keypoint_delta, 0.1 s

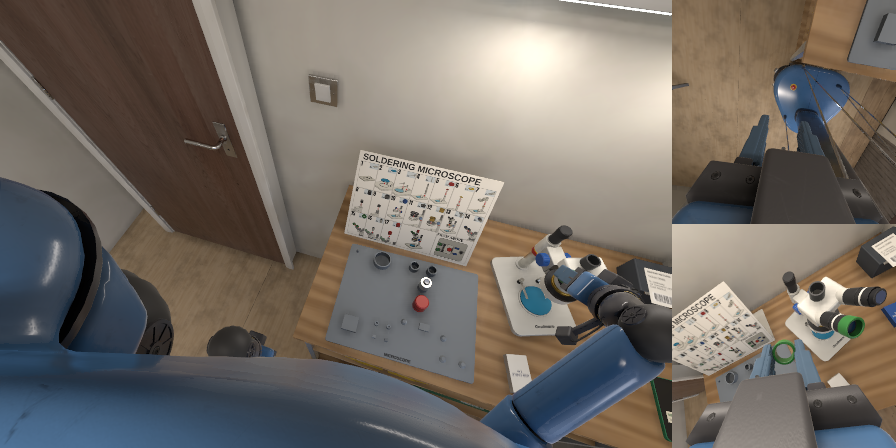R 486 597 230, 23 74 64, 82 20 -53, 31. L -181 794 101, 1 100 5, 95 0 -30, 42. Base. Camera 941, 0 86 52, 100 0 0

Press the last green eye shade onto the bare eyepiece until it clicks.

R545484494511486508495488517 L500500500500500500500500500 B500500500
